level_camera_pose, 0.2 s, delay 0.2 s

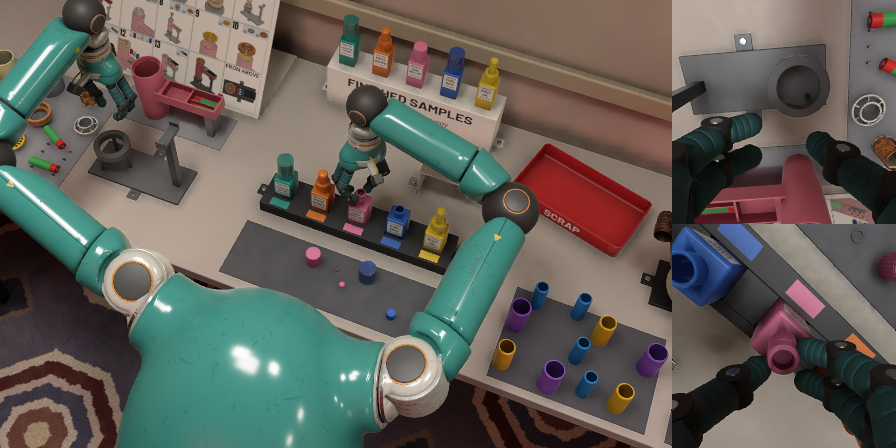R 69 1411 1008, -2 100 -3, -92 -3 -39, 15, tips 0 -17 145, 12 16 147, -12 14 146. L -411 1337 1147, 0 100 0, -86 0 50, 28, tips 0 23 146, 12 -22 147, -12 -22 146. Base. Camera 1520, 1 84 55, 100 -2 0
R517853502498600497408497461015t500500500i500500500m500500500 L397834537500600500414500550028t500500500i500500500m500500500 B500500500

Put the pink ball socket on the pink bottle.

R517852502498600497408497461022t500496500i500504500m500504500
